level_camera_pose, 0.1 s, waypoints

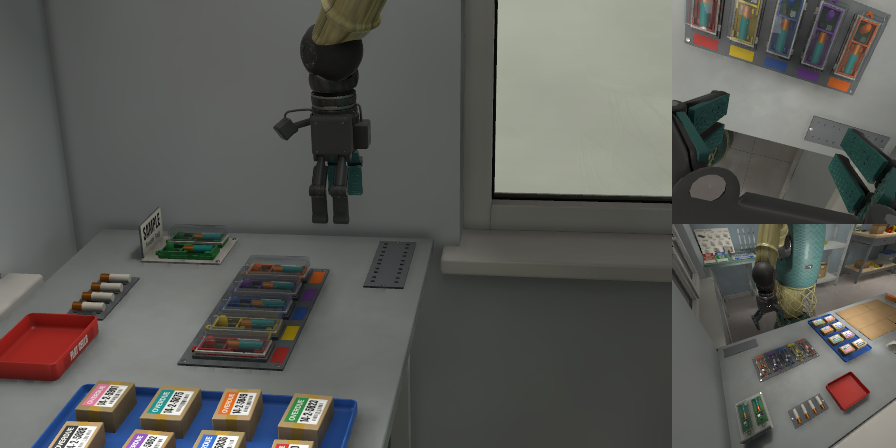R -15 495 1388, 0 100 0, 18 0 98, 112. Base. Camera 655, -1 35 94, 100 4 0
R496624597500600500518500598112 B500500500

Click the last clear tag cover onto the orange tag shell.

done
